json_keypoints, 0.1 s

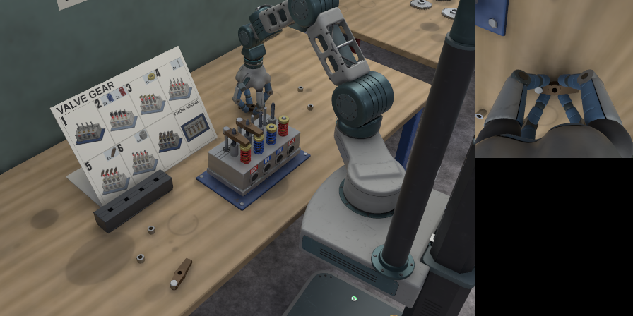R 573 -249 18, 0 0 -100, 85 -52 0, 30, tips 0 -24 157, 24 0 157, 0 25 157, -24 0 158. Base. Camera -172 883 996, 43 -61 -67, -82 -58 -1
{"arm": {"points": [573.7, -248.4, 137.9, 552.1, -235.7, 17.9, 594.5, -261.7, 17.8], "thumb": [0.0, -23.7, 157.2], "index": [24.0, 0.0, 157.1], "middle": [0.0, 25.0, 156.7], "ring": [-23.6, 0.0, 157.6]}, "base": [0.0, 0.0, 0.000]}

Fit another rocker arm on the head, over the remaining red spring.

{"arm": {"points": [572.4, -248.1, 154.7, 557.6, -239.3, 34.7, 588.1, -256.5, 34.8], "thumb": [0.0, -18.6, 155.2], "index": [16.0, 0.0, 154.1], "middle": [0.0, 18.4, 154.0], "ring": [-13.8, 0.0, 153.7]}, "base": [0.1, 0.0, 0.000]}
